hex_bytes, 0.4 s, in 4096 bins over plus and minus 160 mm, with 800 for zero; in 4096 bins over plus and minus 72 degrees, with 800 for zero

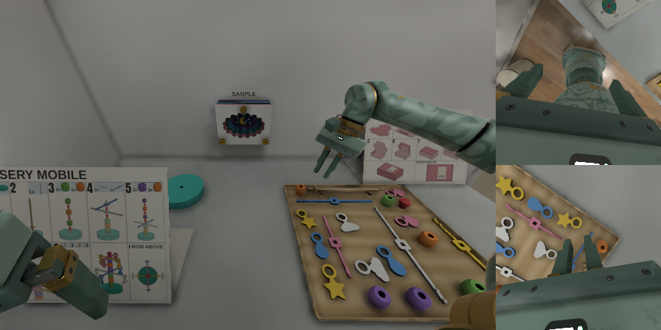R 216 301 407, -32 94 -14, -70 -14 70, 20. L -206 214 38, 0 100 0, 89 0 46, 110. Base. Head -27 34. Camera 473, 0 57 82, 100 0 0

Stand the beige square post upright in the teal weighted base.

5317808B47858509BDD20800800800800800800000800800800800800
